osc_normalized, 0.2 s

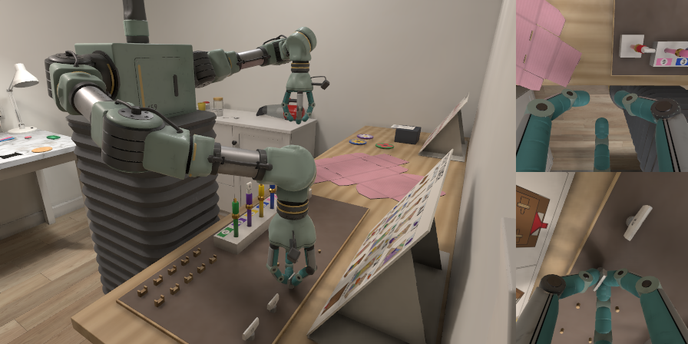R 601 -143 835, 1 0 -100, -100 1 -1, 2, tips 0 -11 146, 7 5 144, -5 5 144. L 365 349 1058, 0 0 -100, 50 -86 0, 35, tips 0 26 147, 22 -13 146, -22 -13 146. Base. Camera 846 -640 1274, -51 78 -35, 84 54 0

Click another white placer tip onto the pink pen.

[-0.028, 0.039, 0.152, 0.000, 0.000, 0.000, 0.83, 0.000, 0.002, 0.011, -0.009, 0.000, 0.003, 0.009, 0.000, 0.001, 0.000, 0.000, 0.000, 0.000, 0.000, 0.000, 0.50, 0.000, 0.000, 0.000, 0.000, 0.000, 0.000, 0.000, 0.000, 0.000, 0.000, 0.000, 0.000]
